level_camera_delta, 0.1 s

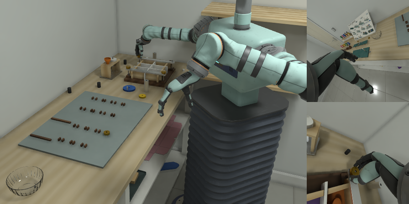R -75 739 1984, -3 100 -4, -47 2 88, 25, tips 13 20 105, 20 58 105, 5 58 105. L 74 466 825, 0 100 0, 91 0 42, 81, tips 13 10 103, 18 -89 104, 3 -90 105. Base. Camera 828, 1 48 88, 100 -2 0

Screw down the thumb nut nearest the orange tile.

R500500500499510499497t500501500i499500500m500499500 L500500500500500500500 B500500500
